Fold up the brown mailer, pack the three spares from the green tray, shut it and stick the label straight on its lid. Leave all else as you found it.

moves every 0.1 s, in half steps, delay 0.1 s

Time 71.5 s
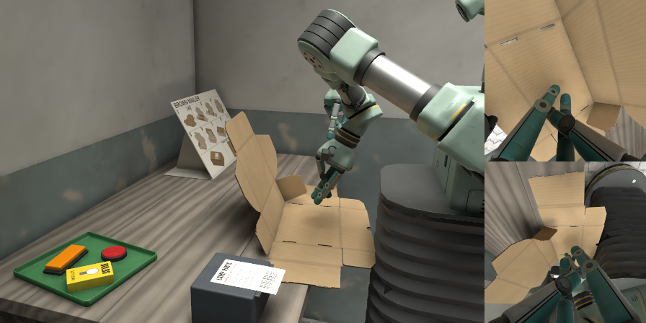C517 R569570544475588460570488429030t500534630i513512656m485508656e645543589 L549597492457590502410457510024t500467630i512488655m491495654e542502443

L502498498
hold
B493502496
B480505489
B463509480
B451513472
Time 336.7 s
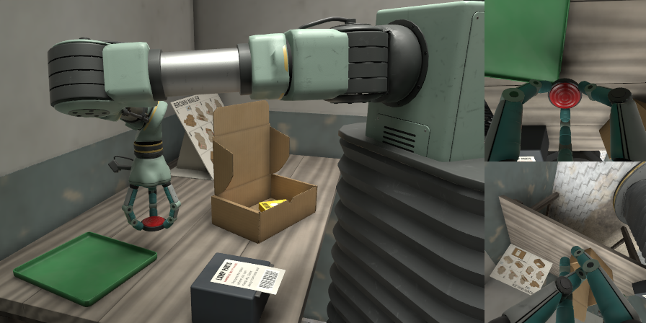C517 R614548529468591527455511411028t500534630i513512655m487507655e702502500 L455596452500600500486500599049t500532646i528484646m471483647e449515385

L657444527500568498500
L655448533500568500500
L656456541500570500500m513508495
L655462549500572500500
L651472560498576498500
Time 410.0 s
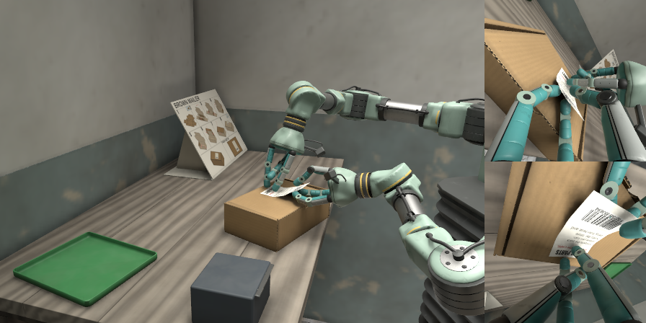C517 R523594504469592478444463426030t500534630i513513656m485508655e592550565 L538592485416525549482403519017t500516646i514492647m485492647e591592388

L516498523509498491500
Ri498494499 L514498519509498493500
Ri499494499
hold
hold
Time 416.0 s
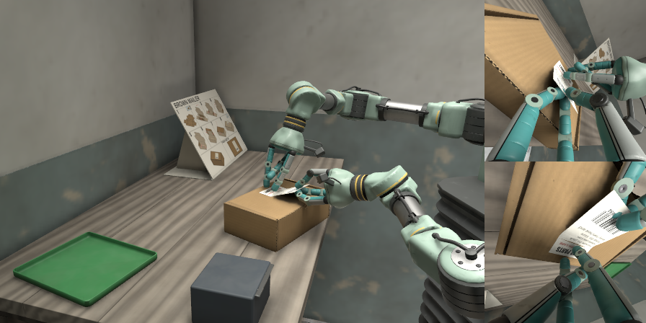C517 R523594504468592478444463426031t500534630i514514656m485508655e592550565 L539592486427526563480404517001t500509647i506495647m493495648e590588380

R502496498500500500500 L500496500
Ri497494499
Ri497494499
hold
Ri499497499
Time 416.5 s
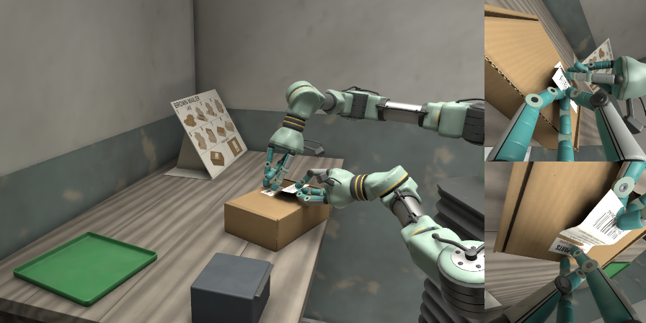C517 R523594504469592477444463426028t500534630i511511655m485508655e592551565 L539592486427526563480403517001t500509647i506496647m493496648e590588380

hold
R504500498i501499500 L504498498
R504502498 L506496498
R504504498i501499500 L508496497
R502510498i502500501 L508496497
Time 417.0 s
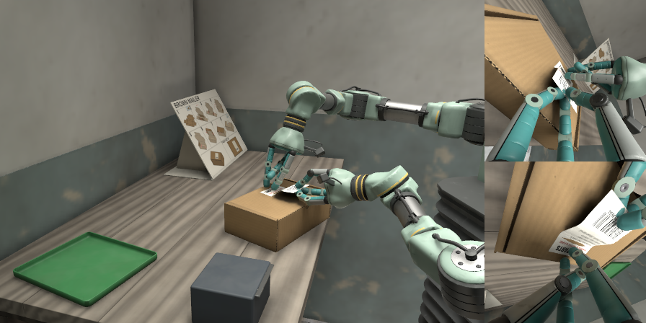C517 R523594504468592478444463426027t500534630i510510654m485508655e592550565 L539592485426526563480403517001t500509647i506496647m493496648e590588380

R502512498i503500501
hold
Ri505501501 Lm503503498
Ri506501501
Ri507501502
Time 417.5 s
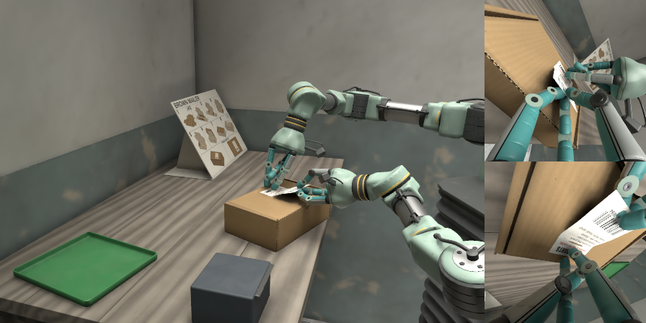C517 R524594504468592477445462426027t500534630i508511654m485508655e593551566 L539592485426526562480403517001t500509647i507496647m494496647e590588380

Ri507501502
Ri508501502 Lm503502498
R500512498i509502502 L506496496t500499499i499501499m501501499
L511496489t500501500i501500500m500499500
Ri510502502 L517496485t500502500i502499500m499499500
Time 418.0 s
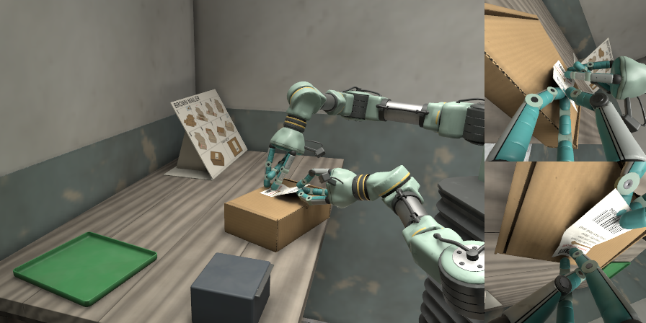C517 R523594505468592477445462426028t500534630i509511655m485508655e593551566 L540592485427526563480403517001t500509647i507495647m493495648e590588380

Ri510502502 L520496480t500503500i502499500m497499500
Ri509499502 L522496480t500504500i502499499m496499500
L524496480t500505500i504498499m492498500
Ri504495500 L524496480i503499498m493498499
Ri504495500 L524496478t500502500i502500497
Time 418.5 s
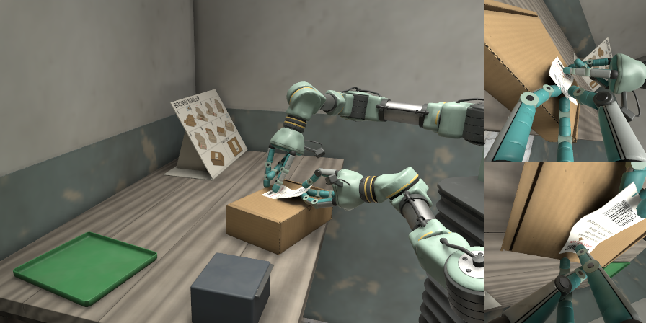C517 R523595504468592477445462426036t500534630i520519657m485508655e593551566 L543592482427526563480404517014t500515647i514491649m488493647e591589377

Ri500492500 L521494482i499502497m499500500
Ri501492500 Lt500499499m501501500
Ri498490499 Li499501500
Ri494487498
Ri492486497
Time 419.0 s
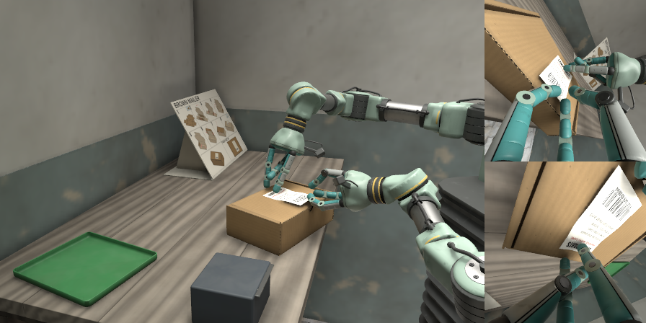C517 R523594504468592476445462426038t500534630i522520657m485508655e593551566 L546592480427526563480403517015t500515646i514492646m487492647e592589374

Ri494487498 L500498498
Ri494487498
Ri493486497
Ri492485497 L500498500
Ri491484496 L500500502
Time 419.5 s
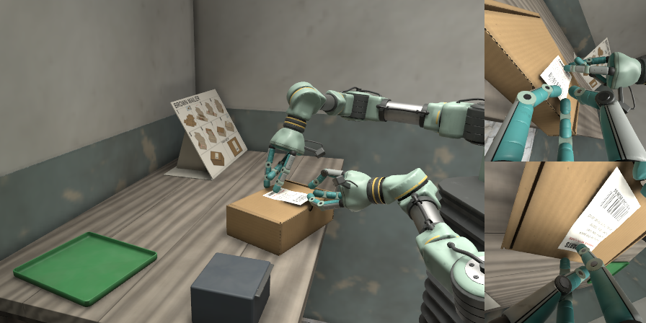C517 R523594504468592476445461426036t500534630i520519657m485508655e593551566 L546592480427526563480403517014t500515646i513492646m487493647e592589374

Ri490483496
Ri489482496
Ri490482496
Ri489482496
Ri488481495
Ri487480494 L505498494
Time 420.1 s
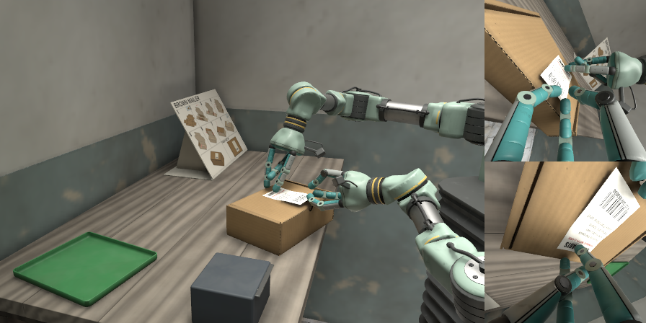C517 R523594503468592476445461426034t500534630i517516656m485508655e593551566 L546592480427526563480403517014t500515646i513492646m487493647e592590374

Ri486479493 L520504476
Ri487480493 L529516459502500502500
L528542455507500509500
Ri493484495 L517562462513500515500
L502568476518500521500
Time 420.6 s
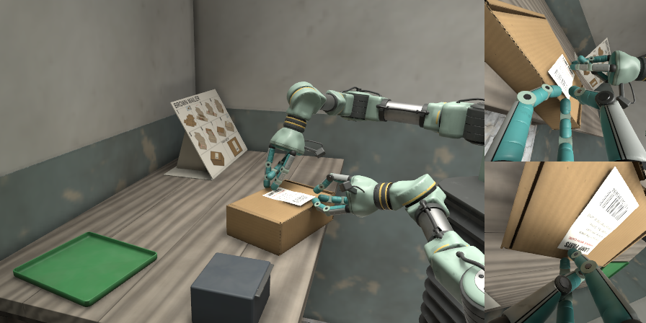C517 R523594504468592476445462426023t500534630i504507652m485508655e593551566 L550595474426523563482403515014t500515646i513493646m487493647e598596368

Ri496487496 L491560489520500524500
Ri500491498 L484548497520500526500
Ri501492498 L484538503518500525500
Ri503494499 L490524503
Ri505495500 L496512502
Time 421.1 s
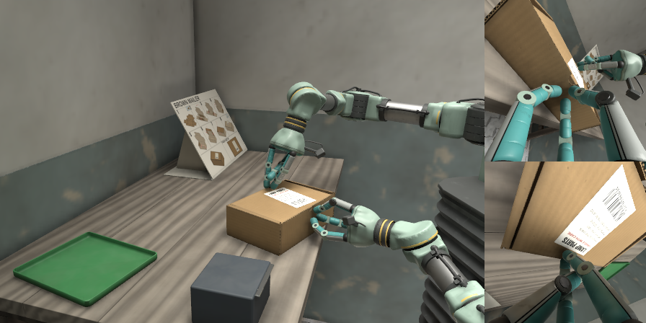C517 R523595504468592477445462426020t500534630i501503651m485508655e592551566 L548606472424504565497400503014t500515646i513493646m487493647e608610366

Ri506496502
Ri508498503
Ri509499503 Lm500499500
Ri510500503
R504510500i512501503
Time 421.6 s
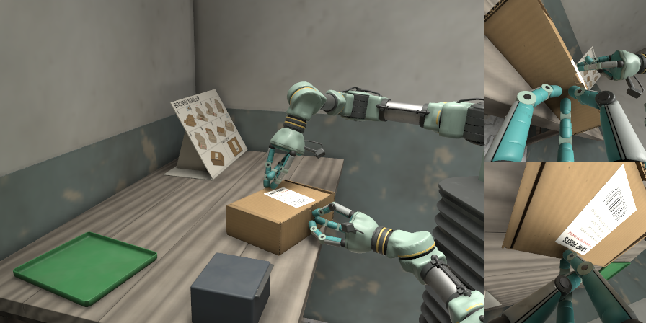C517 R523594504468592477445462426021t500534630i502504651m485508655e592551566 L547607473424500565500400500014t500515646i513493646m487493646e610613367

R511506491i513502504 Lt500501501
R521504482i514502504
R530504475i515502504 Lm500498501
R534504471i517504505 Lm500499501
R538504469i520505506
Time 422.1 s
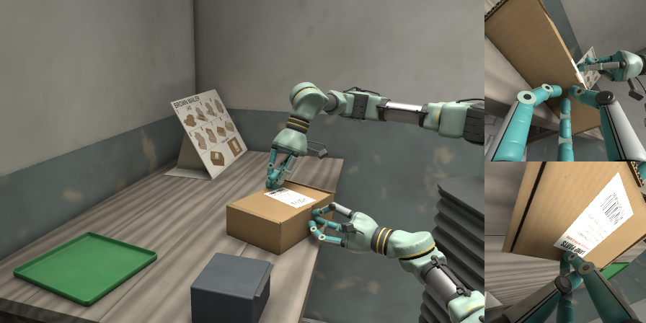C517 R526595502468592478445462426023t500534630i502506651m485508656e593551566 L547607473424500565500400500014t500515647i513493646m487492647e611613367

R536506471i521505505
R534506471i518503503 Lm499500500
R534506471i518502503
R534506471i517502502
R536506469
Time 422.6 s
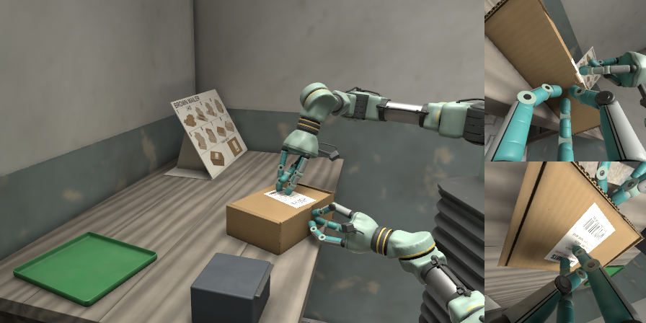C517 R532594497468592478444462426033t500534630i516515656m485508656e593551566 L547607473424500565500400500014t500515647i513493646m487492647e610613367

R536506471i510498501
R534504471i507497500 Lt500501500
R534504471i507497500
R534506473
R526506480i509498500
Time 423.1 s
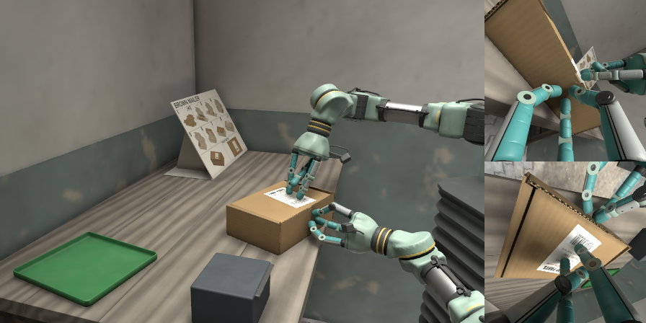C517 R538595492468592477444462426034t500534630i518516656m485508656e592551565 L547607473424500565500400500014t500515647i513493646m487493647e610613367

Ri506496501
R507504493i504495500
Ri503494500
Ri505495501
Ri505495501
